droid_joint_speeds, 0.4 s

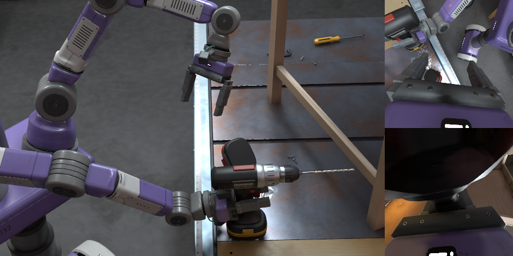R joints -33 97 7 47 -18 -50 -10, 604 374 990, 69 70 18, -72 70 0, 39. L joints 51 12 20 83 5 87 66, 370 393 1148, 6 -48 -87, -99 -16 2, 94. Torso joints 242. Camera 1287 -512 2155, -56 53 -64, 71 71 -3

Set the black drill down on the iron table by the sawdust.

[0.00, 0.02, 0.00, -0.03, 0.00, 0.02, 0.01, 0.24, 0.00, 0.02, 0.00, -0.02, 0.00, 0.00, 0.00, 0.00, 0.000]
